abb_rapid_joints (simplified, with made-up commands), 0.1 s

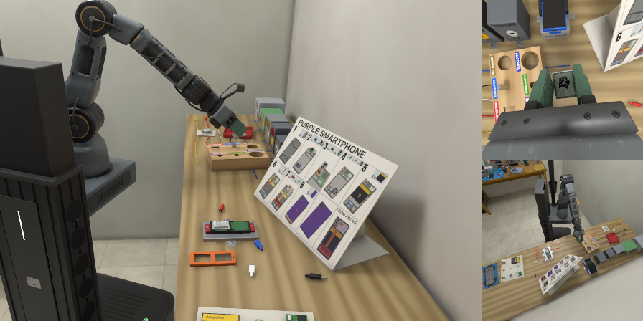R joints 70 8 124 88 2 83, 239 -463 1026, 29 -69 -66, -88 -46 9, 33. Torso joints 478. Base. Camera -879 -784 1414, 89 25 -39, 29 -96 5
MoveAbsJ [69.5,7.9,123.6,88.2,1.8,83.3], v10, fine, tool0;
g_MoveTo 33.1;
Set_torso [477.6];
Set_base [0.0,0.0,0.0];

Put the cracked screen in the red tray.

MoveAbsJ [61.7,8.5,122.6,90.5,-2.8,84.6], v400, fine, tool0;
g_MoveTo 26.4;
Set_base [0.2,0.0,0.0];
